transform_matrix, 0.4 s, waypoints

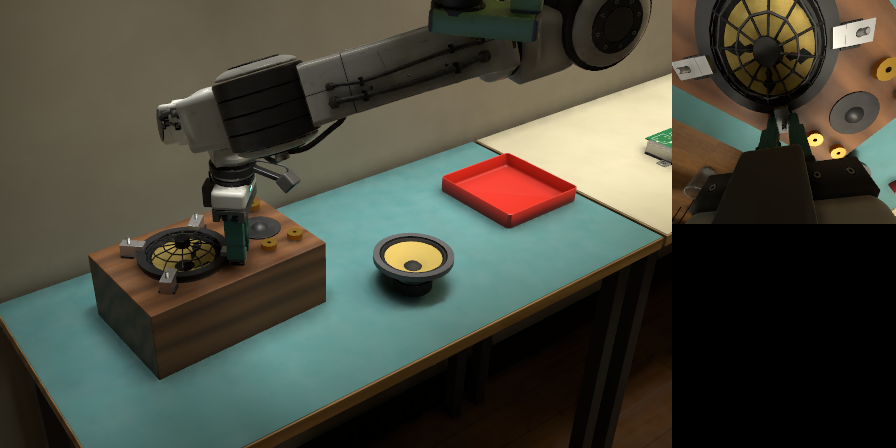R 792 -47 946, 0 0 -100, 19 -98 0, 17. Base. Camera 329 967 1650, 25 -82 -51, -96 -29 0
matrix: 0.982 0.187 0.002 0.792 0.187 -0.982 -0.001 -0.047 0.002 0.001 -1.000 0.946; gripper: 0.017
base: 0.000 0.000 0.000

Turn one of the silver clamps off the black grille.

matrix: 0.982 -0.191 0.003 0.792 -0.191 -0.982 -0.002 -0.047 0.003 0.001 -1.000 0.964; gripper: 0.009
